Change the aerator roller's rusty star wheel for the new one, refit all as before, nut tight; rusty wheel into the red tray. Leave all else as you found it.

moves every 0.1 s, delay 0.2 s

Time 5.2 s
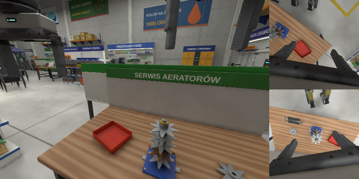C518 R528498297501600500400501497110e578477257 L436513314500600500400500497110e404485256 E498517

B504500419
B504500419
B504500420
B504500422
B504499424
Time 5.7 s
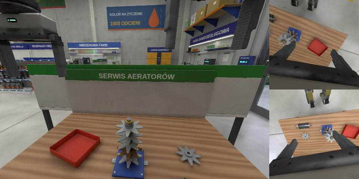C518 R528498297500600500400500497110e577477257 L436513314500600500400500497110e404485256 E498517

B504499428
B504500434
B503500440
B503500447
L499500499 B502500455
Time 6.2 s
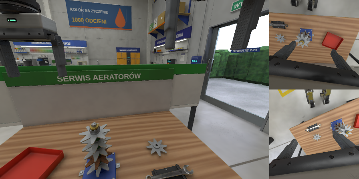C518 R528498297500600500400500497110e577477257 L436513314500600500400500497110e404485256 E498517

B502500463
B501500472
R499500500 B501500481
B501500490
L499500499
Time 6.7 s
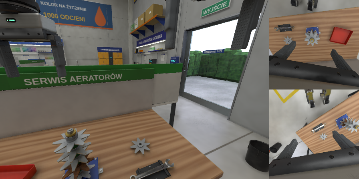C518 R528498297501600500400501497110e577477257 L436513314500600500400500497110e404485256 E498517

hold
hold
hold
hold
E503503
E522519
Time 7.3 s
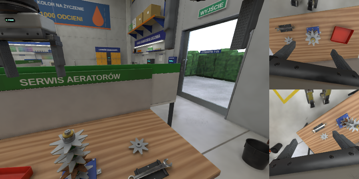C518 R528498297501600500400501497110e577477257 L436513314500600500400500497110e404485255 E498517

E551546
E581573
E596587
E589580
E562556
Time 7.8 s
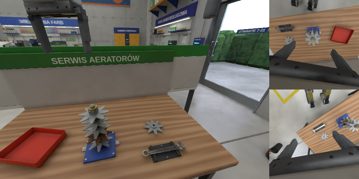C532 R546492286501600500403501525110e583471235 L463507328500600500403500525110e415479281 E514532

hold
hold
hold
hold
hold
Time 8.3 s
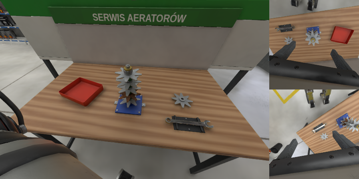C543 R558488276501600500411501545110e582467218 L485503335500600500411500545110e429475299 E527543

hold
R499512506500507505460 L495497503501496494460
R497526513499516512460 L490494507503492486460
R492539520497526519460 L485490511504488476460
R487547525495534523481 L482487514504485469475
R482549525491539525500e528523508 L480484515502484465500
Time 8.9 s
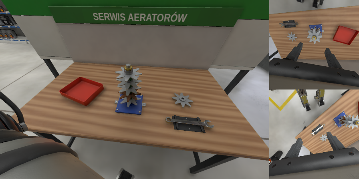C543 R556498281484599500424488564068e588470219 L481500337520598505408517536058e418479298 E527543

R479546524488540526500e530527510 L480481516501484462500
R478543523485540525500e524523509 L481479518500484461500
R476539523482540525500e516518507 L480477519499484460500
R475536523479539525500e511515509 L479477521497485459500
R476534523477538524500e509514511 L477477523495485458500
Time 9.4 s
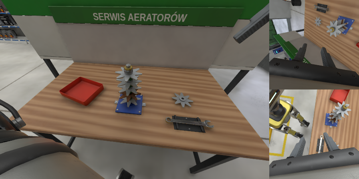C543 R545522294443582505495490599058e601482223 L471489347575562521435575510044e393502294 E527543

R478533524475537524500e507514513 L476478525492486458500
R478531525474536525500e506515516 L475480527490487458500
R479530526473535525500 L475485531487488458500
R480531526471534525500 L475491534485489459500
R480531526470532526500 L479499537482490461500
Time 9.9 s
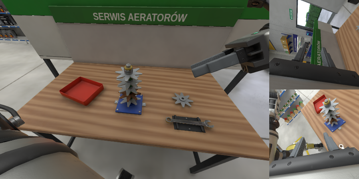C543 R532540307419555521551546573058e605490231 L458479361592498539508599486044e384530293 E527543

R481531526471531527500 L484506540478492463500
R482532525471530528500 L493515542475494465500
R484531523472527527500 L500520541474495469500
R490521515481518519500 L503517528482497480500
R495510507492509509500 L503509512492499491500
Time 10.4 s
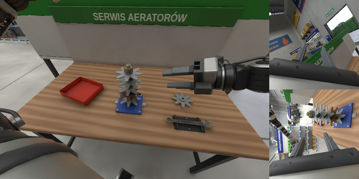C543 R522557320416531545537593504058e609511243 L451483382570464561568559456044e384539292 E527543

R497503503497504504500 L502504504496500497500
R498503503497503504500 L503503504496500498500
R498503503497503504500 L504504505496500498500
R498504503497503504500 L504504505497500498500
R498504502497503504500 L503504504497499498500
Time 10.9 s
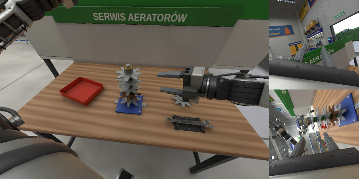C543 R520561323418527551525596490058e611520245 L453487387566464566574546451044e384537293 E527543

R498504502497503503500 L503504504496500497500
R498504502497503503500 L504505504496500497500
R498504503497503504500 L503504504497500498500
R498504503497503504500 L503505504497500498500
R498504503497503504500 L504504504496500497500
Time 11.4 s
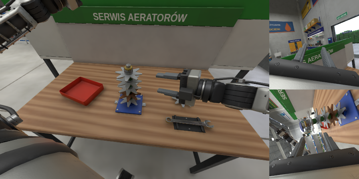C543 R519563324419524554518597483058e611526245 L455489389564465569576539448044e385535294 E527543

R498504502497503503500 L504504504496500497500
R498504502497503503500 L503504505496500498500
R498503502497503504500 L502505505496500498500
R498504503496503504500 L502505505496500497500
R498504503496503504500 L504505505496500497500
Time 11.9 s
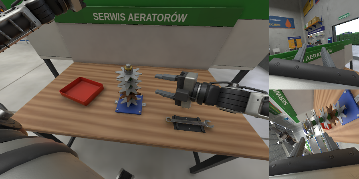C543 R518565325421522557510597477058e612533246 L456492391562467571578531446044e385533295 E527543

R498505502497503504500 L505505504496500498500
R498505502497503505500 L506506503496501498500
R497505502496504505500 L507507503495501498500
R497505503496504505500 L507508504495500498500
R497505502496504505500 L508506503495500498500
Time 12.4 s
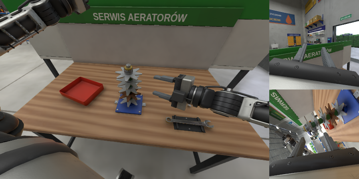C543 R517567327423519561500595470058e611541245 L459495393561470573579523443044e387533296 E527543

R497506502496504506500 L508507504494501498500
R497506502496504506500 L507507504494501499500
R497505503496504505500 L507507504494500499500
R497505503496503505500 L507506503494500499500
R498505503496503505500 L507507503494501499500
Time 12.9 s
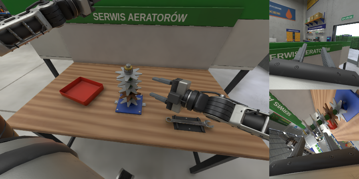C543 R515570328426517565488592463058e609552244 L463498395561474575579514441044e388531298 E527543

R498505503496504506500 L507508503495501499500
R497506502496504506500 L507508504495500499500
R497506502496504505500 L508508504494500498500
R493511503493508511500e484536493 L517514504490501498500
R488519505487513520500e469558485 L529525505483503497500
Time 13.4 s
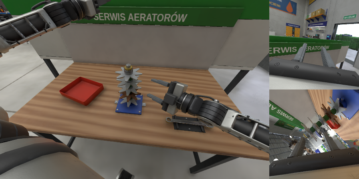C543 R514573329429514569476587457058e606562243 L467502397561480577579506439044e389529300 E527543

R486524506484516527500e456567479 L537530504479504497500
R485525504484518530500e444566472 L541534500476503499500
R483526501484520533500e433562466 L544538495474503501500
R481524498485520535500e419554458 L546541488472504504500
R482521495487519533500 L546545481470504508500
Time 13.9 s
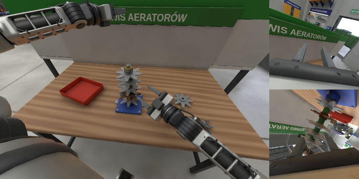C543 R506585332447504585427549452058e581595231 L487519398565509576575479438044e397521308 E527543

R488515494491513522500e435522465 L535534482477503507500
R496507497496506509500e480506489 L516516490489502503500
Re509498505
Re518496510
Re519495511
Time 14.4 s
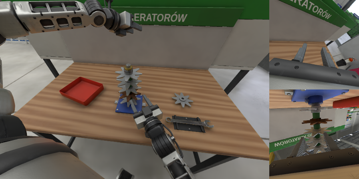C543 R501591330464501593408515464058e558605219 L501533392566537565575466443044e406513313 E527543

Re520494512
R498501499499501504500e509496506 L505507495495500503500
R494505496497506511500e484505492 L517525480482501510500
R492506495496508514500e470508485 L523539464472500517500
R495504497498505509500e480505489 L515541455468498522500
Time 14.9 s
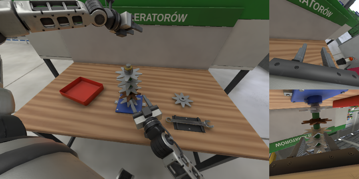C543 R500592329467500594406508467058e561604221 L504537388564549560577464447044e409511315 E527543

Re494501497 L501534452468496525500
L486523451469493527500
L475510453472490527500
L471497457475488525500
L472489464480488521500
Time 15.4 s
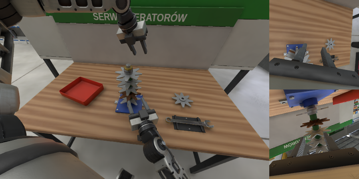C543 R498593329471500596404500471058e556606219 L502552363526594522594481473044e423500318 E527543

L477486473486490515500
L484489483491492509500
L493494493495496504500e503494497
hold
hold
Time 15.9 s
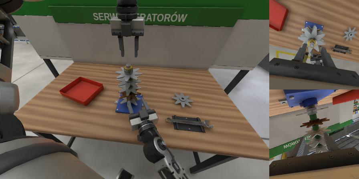C543 R498593329471500596404500471058e556605219 L492547350500600500600500491044e428495317 E527543

hold
R497502506500500500496 L499505499500500500485
R493503514e495497514 L498512498
R487503526e492494528 L497520498500501500500
R484504535e488491536 L497523498500502500500
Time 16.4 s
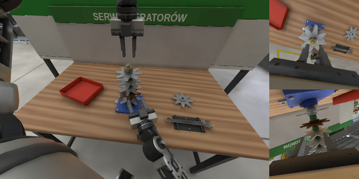C543 R497593332471500596404500471054e555605221 L492549350500600500600500491029e427495317 E527543

R485502537e489488538 L498521498
R489500533e494486536 L499514499
R493500526e499486530 L500507500
R495501518e501489522 L500502500
R497500509
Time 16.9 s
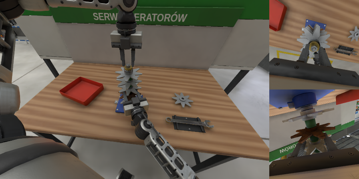C543 R490594349471500596404500471054e551599240 L491558349500600500599500489029e426498318 E527543

hold
hold
L500500500
L500500500500500500470
hold
hold
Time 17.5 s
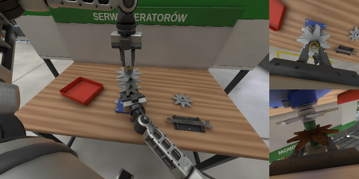C543 R489594351471500596404500471054e551597243 L491558349500600500599500489029e426498318 E527543

hold
hold
R500501501 L500500500500495500500
R501501501 L500500499500490500500
L500500499500483500500
L500500499500475500500e499504502
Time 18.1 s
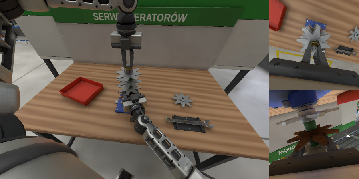C543 R489595352471500596404500471054e551597243 L491558349500600500600500492018e426498318 E527543

L500500499500469500500
L500500500500467500500
L500500500500478500500
L500500500500491500500
hold
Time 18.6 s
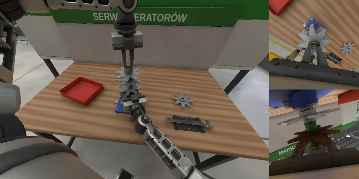C543 R490595352471500596404500471054e551597242 L491558349500600500593500537018e425499318 E527543

hold
R500500500500500500460 L500500500500500500505
R500500500500500500460
R500500500500500500460
R501500501500501500490
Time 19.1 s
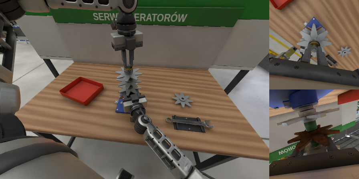C543 R490595352471500596404500471033e551597242 L491558349500600500591500541018e425499318 E527543

R500500501500501500490 L500500500500497500500
R500500500500500500490 L500500500500478500500
L500500500500456500500
L500500500500446500500
L501500500500445500500e500502501
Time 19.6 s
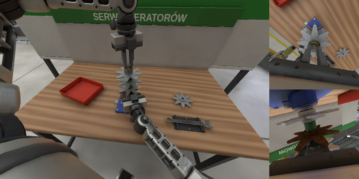C543 R489595352471500596404500471027e550597242 L491558349500600500580500560018e426498318 E527543

L501500500500445500500
L501500500500444499500
L501500500501444500500e499501500
L501500500500445500500
L501500500500445499500
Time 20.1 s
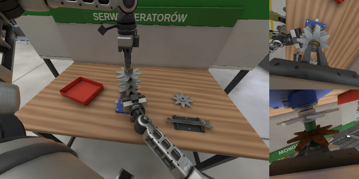C543 R489595352471500596404500471027e550597243 L491558349500600500489500599018e426499318 E527543

L501500500501444500500e499501500
L501500500500444500500
L500500500500445499500
L500500501500445499500e499500500
L500500501500444500500
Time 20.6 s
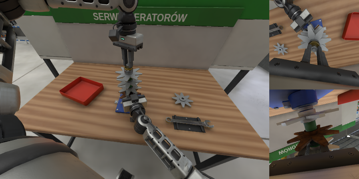C543 R489595352471500596404500471027e550597242 L491558348499600500409500541018e426498318 E527543

L500500501500444500500e500500500
L500500501501444500500
L500500501501445500500
L500500500501445500500e499503501
L500500500500444500500
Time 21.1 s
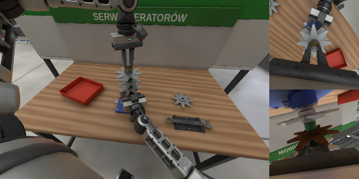C543 R489595352471500596404500471027e550597243 L491558349500600500418500442018e426497318 E527543

L500500500500448500500
L500500500501468500500
L500500500500488500500
hold
hold
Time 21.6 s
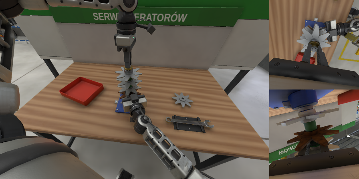C543 R489594352471500596404500471027e550597243 L491558349500600500485500401018e426498318 E527543

L500500500500500500510
hold
hold
hold
L500500500500505500500
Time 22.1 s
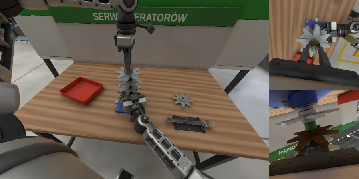C543 R489594352471500596404500471027e550597243 L491558349500600500486500401028e426498318 E527543

L500500500500525500500
L500500500500546500500e497507503
L500500500500556500500
L500500500500558500500e498507503
L500501500500558500500
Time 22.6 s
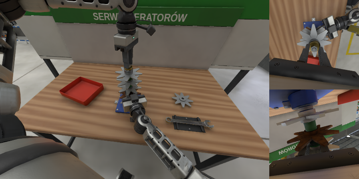C543 R489595351471500596404500471027e550597242 L491558349500600500443500418028e425500319 E527543

L500500500500558500500
L499500500500558500500e499506502
L500500500500559500500
L500500500500559501500
L500500500500558501500e501505503
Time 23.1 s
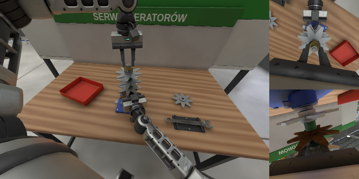C543 R489594352471500596404500471027e550597243 L491558349500600500401500512028e424504320 E527543

L500500500500558500500
L500500500500558500500
L500501500500558500500e500505502
L500500500500558500500
L500500500500559500500
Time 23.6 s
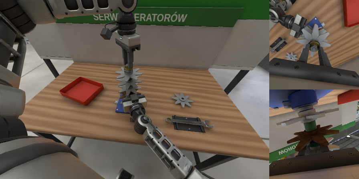C543 R489595351471500596404500471027e550597242 L491558349500600500465500594028e424508322 E527543

L500500500500559501500e501505502
L500500500500558501500
L500500500500558500500e500503501
L500500500500558500500
L500500500500558500500
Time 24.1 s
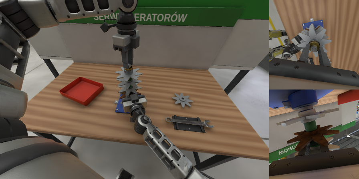C543 R489595352471500596404500471027e550597242 L491558349500600500567500574028e424511323 E527543

L500500500500559500500e500504501
L500500500500559500500
L501500500500558500500
L500500500500554500500e500503501
L500500500500534500500
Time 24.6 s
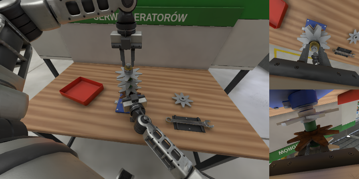C543 R489594352471500596404500471027e550597243 L491558349500600500597500474028e424513324 E527543

L500500499500513500500
hold
L500500500
L500500500500499500485
hold
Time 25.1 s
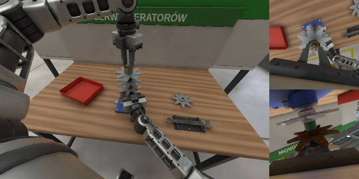C543 R489595352471500596404500471027e550597242 L491558348500600500578500437028e424514324 E527543

hold
hold
hold
hold
hold
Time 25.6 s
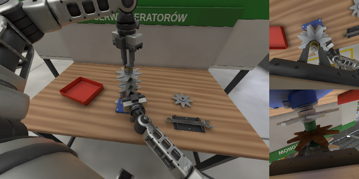C543 R489595352471500596404500471027e550597242 L491558349500600500578500438018e424514324 E527543

hold
L500500500500496500500
L500500500500476500500
L500500500500454500500
L500500500500444500500e500494498
L500500500500442500500
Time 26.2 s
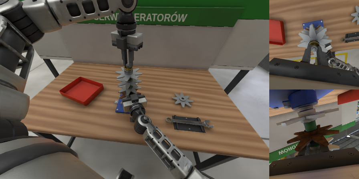C543 R489595352471500596404500471027e550597242 L491558349500600500595500469018e424514324 E527543

L500500500500442500500
L500500500500442500500e499494498
L500500500500442500500
L500500500500442500500
L500500500500441500500e500494498
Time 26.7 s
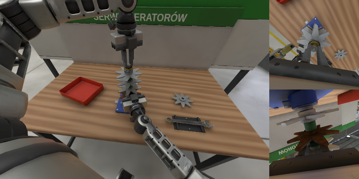C543 R489595352471500596404500471027e550597242 L491558349500600500572500569018e424510323 E527543

L500500500500441500500
L500500500500442500500
L500500500500442500500e500493497
L500500500500442500500
L500500500500441500500
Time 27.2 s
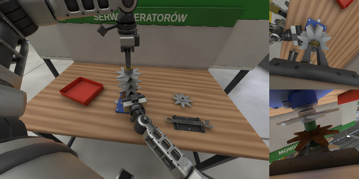C543 R489595351471500596404500471027e550597242 L491558349500600500472500596018e424507322 E527543

L500500500500441500500e499493497
L500500500500442500500
L500500500500442500500
L500500500500442500500e501492497
L500500500500442500500
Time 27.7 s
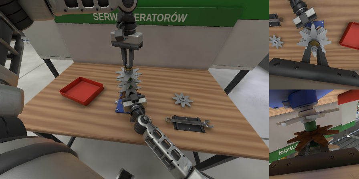C543 R489595352471500596404500471027e550597242 L491558349500600500402500519018e424505321 E527543

L500500500500442500500
L500500500500441500500e502492496
L500500500500441500500
L500500500500442500500
L500500500500446500500e503491497
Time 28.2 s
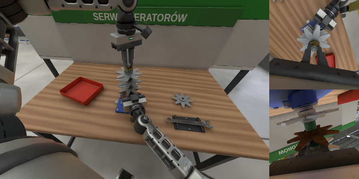C543 R489594352471500596404500471027e550597243 L491557349500600500438500422018e425500319 E527543

L500500500500466500500
L500500500500487500500
hold
hold
L500500500500501500510
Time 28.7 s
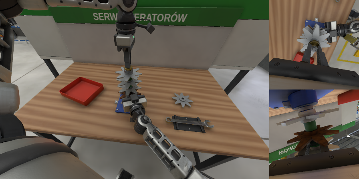C543 R489595352471500596404500471027e550597242 L491558349500600500485500401018e426498318 E527543

hold
hold
hold
L500500500500504500500
L500500500500524500500
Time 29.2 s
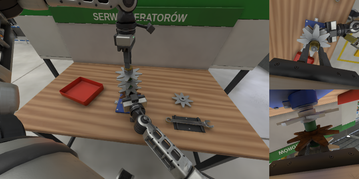C543 R489595352471500596404500471027e550597242 L491558349500600500484500401028e426498318 E527543

L500500500500546500500
L500500500500556500500e499507503
L500500500500558500500
L501500500500558500500
L500500500500558500500e499506503
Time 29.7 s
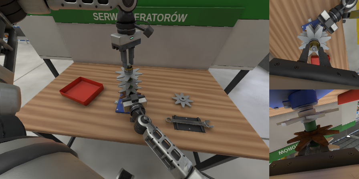C543 R489594352471500596404500471027e550597243 L491558349500600500419500441028e425501319 E527543

L500500500500558500500
L500500500500558500500
L500501500500559501500e500506502
L500500500500559500500
L500499500500558500500
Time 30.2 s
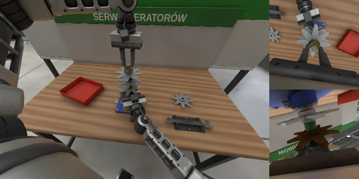C543 R489595351471500596404500471027e550597242 L491558349500600500410500544028e424505321 E527543

L500500500500558500500e500504502
L500500500500558500500
L500500500500558500500
L500501500500558500500e500505502
L500500500500559500500
